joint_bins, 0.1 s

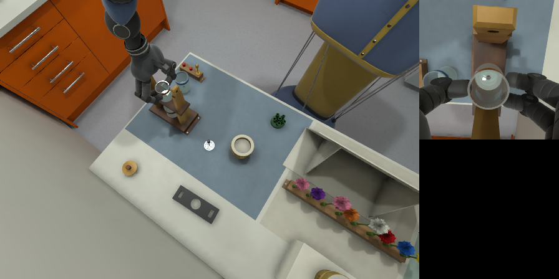R joints 119 45 -126 102 -67 21 130, 771 -318 183, -3 11 -99, 97 25 0, 40, tips 0 -34 158, 15 30 160, -15 27 160. Torso joints 630. Base. Camera 885 102 782, -18 -27 -94, -76 65 -4

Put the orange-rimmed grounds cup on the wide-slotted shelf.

127 128 128 128 129 127 128 43 128 128 128 128 128 128 128 128 128 128 128 128 128
